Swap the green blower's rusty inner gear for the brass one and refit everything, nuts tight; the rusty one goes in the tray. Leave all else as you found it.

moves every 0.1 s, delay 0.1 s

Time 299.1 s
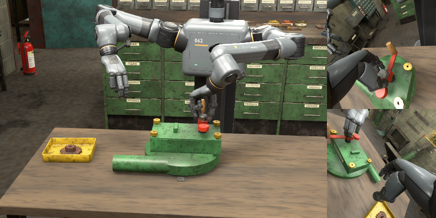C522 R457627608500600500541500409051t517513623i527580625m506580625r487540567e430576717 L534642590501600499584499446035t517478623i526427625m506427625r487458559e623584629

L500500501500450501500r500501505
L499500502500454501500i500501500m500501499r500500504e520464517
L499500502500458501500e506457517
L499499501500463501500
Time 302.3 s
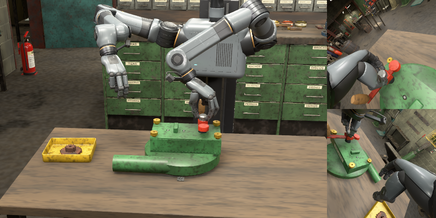C522 R457627608500600500541500409051t517513623i527580625m506580625r487540567e430576718 L532642590501600500412501548022t517471623i525433624m506432624r487460564e586556640

L501499499500556501500t504463483i498519494m500521491
R501500499 L502499499500556500500t505459480i498521493m500523490r500500497
R501500499 L502499499500556500500t506457477i498521492m500523489e553494501
R501500499 L502499499500556501500r500499497
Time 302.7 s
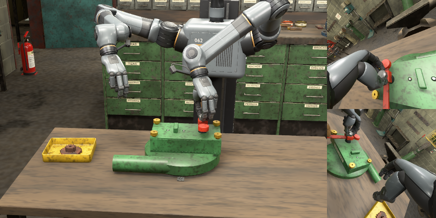C522 R457626608500600500541500409051t517513623i527580625m506580625r487540567e430576717 L532642591501600500478501597022t517472623i525435624m506433624r487459560e607551641

L502499499500554501500e548505501
L502499498500543500500
L502499498500531500500r500499498
L501499497500525501500
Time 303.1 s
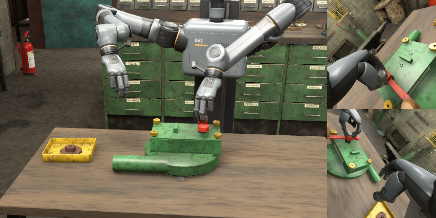C522 R457626608500600500541500409051t517513623i527580625m506580625r487540567e430576717 L533642591501600499547500588021t517471623i525435624m506433624r487459558e622553641

L501499497500524501500
L502499497501524500500e502496504
R499500500 L501499497501524500500
L500499496500524500500
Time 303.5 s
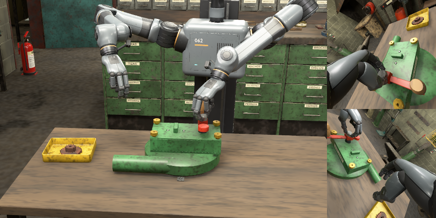C522 R457626608500600500541500409051t517513623i527580625m506580625r487540567e430576717 L533642591501600500576500565021t517471623i525434624m506433624r486458556e624553642

L500499496500524500500
L500499496500524500500
L500499497500524500500
L500499497500525500500
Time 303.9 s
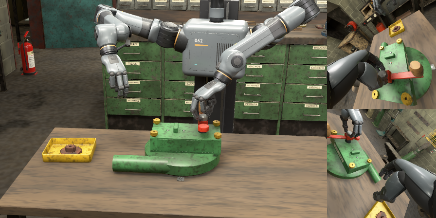C522 R457626608500600500541500409051t517513623i527580625m506580625r487540567e430576717 L533642591501600499594500533021t519471623i525434624m506433624r486458556e629562638

L500499497501524500500
L500499498501518500500e499519491
L499499498501512500500
L499499498500509500500t500458478i498523492m500521491r500499500
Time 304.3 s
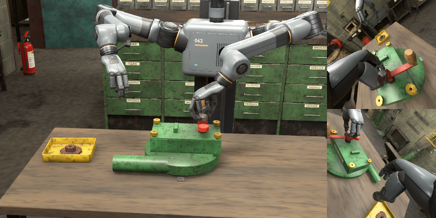C522 R457626608500600500541500409051t517513623i527580625m506580625r487540567e430576717 L534642591500600499600500503021t522471623i525434624m506434624r486458556e630571634

L499499499500508500500
L499499499501509500500
L500500499500498500500t498458478i498523491m500520490
hold
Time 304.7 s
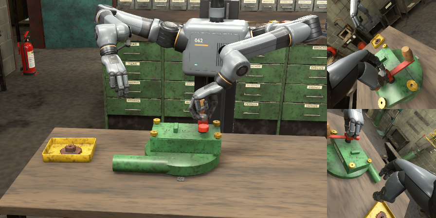C522 R457626608500600500541500409051t517513623i527580625m506580625r487540567e430576717 L534642591500600499600500493021t522471623i525434624m506435624r486457556e631573634

hold
hold
hold
Lt498458478
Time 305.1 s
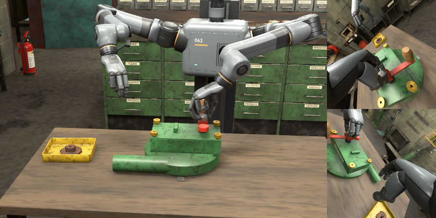C522 R457626608500600500541500409051t517513623i527580625m506580625r487540567e430576717 L534642591500600498600500498021t521471623i525434624m506434624r486457556e631572634

L499500499501503500500
L499500499501511500500
L499500498501515500500
L499500498501510500500
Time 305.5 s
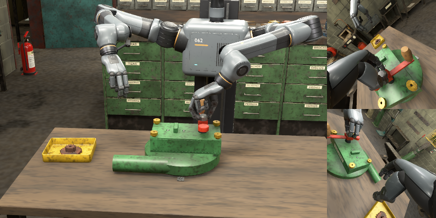C522 R457626608500600500541500409051t517513623i527580625m506580625r487540567e430576717 L534642591500600499599500488021t520471623i525434624m506434624r486457556e630576633

hold
hold
L499499496500500499500t499464483i499517494m500519491
Lt498484495i500507498m500509497
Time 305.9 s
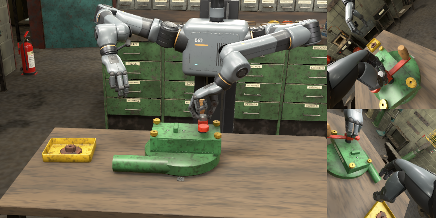C522 R457626608500600500541500409051t517513623i527580625m506580625r487540567e430576717 L534642592499600499598500482020t519471623i525436624m506433624r486457556e630576632

Lt500501500i500499500m500501500
Lt500501500i500499500m500499500
Lt499501500i500499500m500498500
L500498497t499500500i500499500m500498500
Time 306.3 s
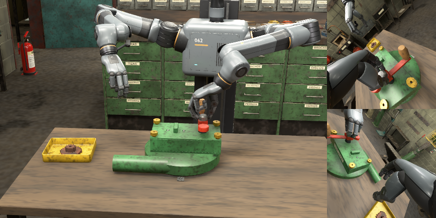C522 R457626608500600500541500409051t517513623i527580625m506580625r487540567e430576717 L533642591500600498598500482026t521474623i525433624m506432625r486457556e629576632

L500492498t499503499i500497500m500496500e498495501
L500485499t498507500i501492500m500494500r500501504e500491503
L504478501501497500500t497507500i501491500m500496500r500501505
L511475503501494500500t498504500i500496500r500501505
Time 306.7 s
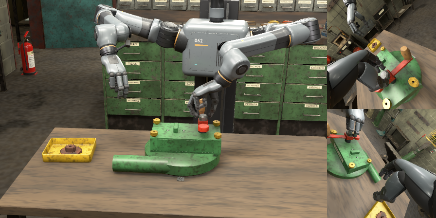C522 R457626608500600500541500409051t517513623i527580625m506580625r487540567e430576717 L534637590500600499598500482036t519479623i526427624m506427625r487458558e630573633

L526480505500486500500i500501500r500501505
L540487507500478500500t499499500r500501505
R502499500 L548491509501474500500r500501504e544481535
L549493509501473500500e541484539
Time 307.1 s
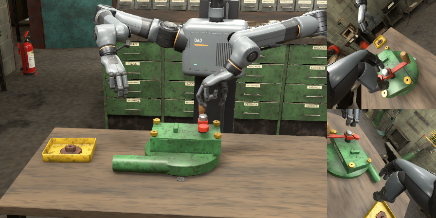C522 R457627608500600500541500409051t517513623i527580625m506580625r487540567e430576717 L547630593500600499600500508039t517481623i526426624m506426625r487459565e645566645

R499500501 L547495509501472500500r500501501e539491540
L546496509501473500500
L545495509501474500500
L543496508501476500500
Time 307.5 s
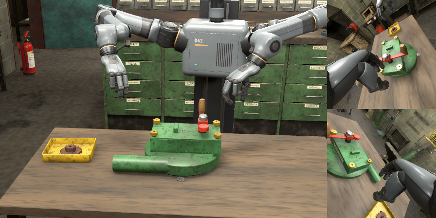C522 R457627608500600500541500409051t517513623i527580625m506580625r487540567e430576717 L568627597500600500588500547038t517481623i526426624m506426625r487460566e662565663

L535497506501480499500
L525497504501485499500
L513498502501492500500
hold
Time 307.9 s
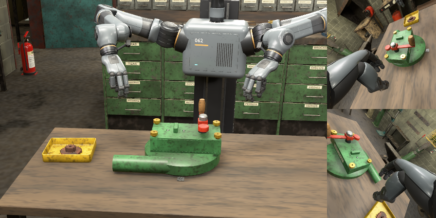C522 R457626608500600500541500409051t517513623i527580625m506580625r487540567e430576717 L581626600500600500572500569038t517481623i526426624m506426625r487460566e669569673

L500501500500500499500
hold
L500500500
hold
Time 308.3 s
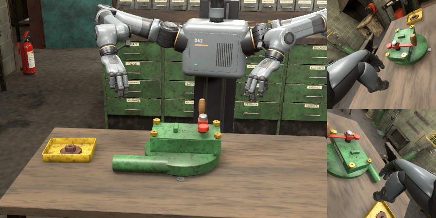C522 R457627608500600500541500409051t517513623i527580625m506580625r487540567e430576718 L582626600500600501571499570038t517481623i526426624m506426625r487460566e669569673

hold
hold
hold
hold
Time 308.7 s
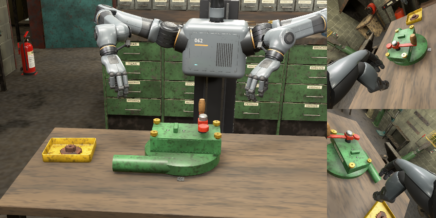C522 R457626608500600500541500409051t517513623i527580625m506580625r487540567e430576718 L582626600500600501572499570038t517481623i526426624m506426625r487460566e669569673

hold
hold
hold
hold
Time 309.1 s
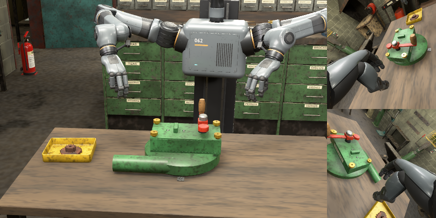C522 R457626608500600500541500409051t517513623i527580625m506580625r487540567e430576718 L582626600500600501572499570038t517481623i526426624m506426625r487460566e669569673

done
